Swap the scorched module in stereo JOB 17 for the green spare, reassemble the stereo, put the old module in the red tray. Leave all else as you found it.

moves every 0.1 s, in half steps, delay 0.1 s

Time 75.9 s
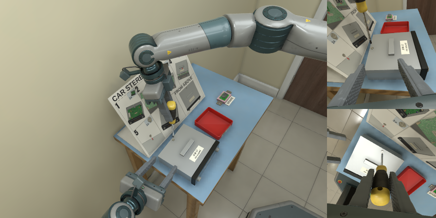C550 R496652367520597491543499590033e567585387 L489681336541547578588500453070e515661219

R506494503500646500500
R508496503498644500500
R508496501498642500500
R508496501498638500500e554472567
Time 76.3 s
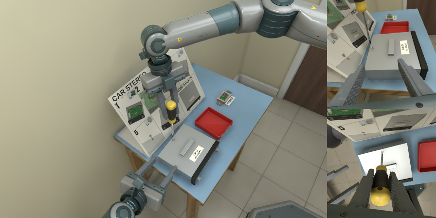C550 R497652368508598480594500533033e575580399 L489680336541547578588500453070e515661218

R508496501498634500500e548466556
R508494499498606500500
R508496499498566498500
hold
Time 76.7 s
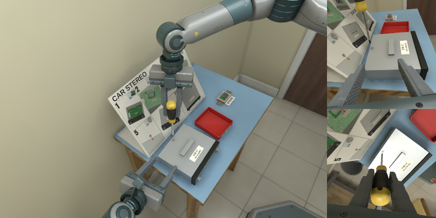C550 R497652368494598479596500473033e582575407 L489680336541547578588500453070e515661218

hold
hold
hold
R504508499498500500500
R502518500
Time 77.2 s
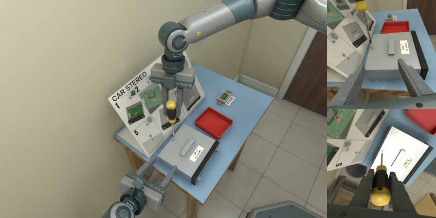C550 R497652368494597478595499469033e583575407 L489681336541547578588500453070e515661218

R502524500
R502522500
R502518500
R504514499500494502500
